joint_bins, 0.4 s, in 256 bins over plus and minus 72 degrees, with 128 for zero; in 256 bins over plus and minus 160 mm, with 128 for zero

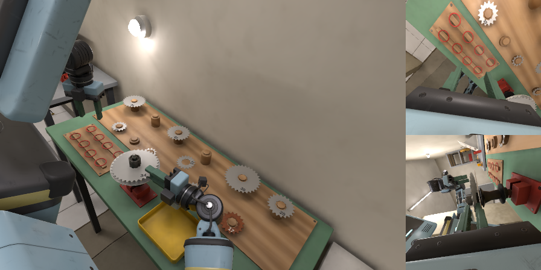R joints 52 41 -35 112 -50 58 -162, 401 -64 133, -17 99 1, 1 2 -100, 12. L joints 116 59 -72 127 101 -104 105, 389 254 173, 1 0 -100, 58 -81 1, 52. Torso joints 414. Base. Camera 139 -455 652, 61 49 -62, 69 -72 10

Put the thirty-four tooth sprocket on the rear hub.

126 131 132 126 132 132 126 29 123 120 123 126 120 133 160 121 128 128 128 128
